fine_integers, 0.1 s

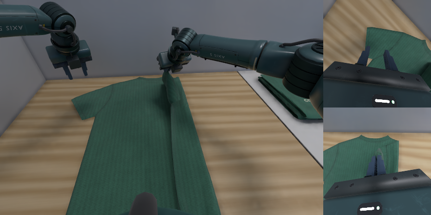R 711 -84 138, 65 17 -74, 28 -96 3, 4. L 644 248 169, 36 19 -91, 46 -89 -1, 40. Base. Head -5 42. Camera 113 -8 462, 74 -7 -67, -9 -100 0
71062,-8384,13793,-28326,-4160,-10967,375,64425,24769,16936,-28892,-7010,-6136,3999,0,0,0,-893,7333

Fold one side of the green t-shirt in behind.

71029,-9887,13694,-28337,-4179,-10951,0,64428,24776,16929,-28889,-7010,-6136,3999,0,1360,5,-893,7333
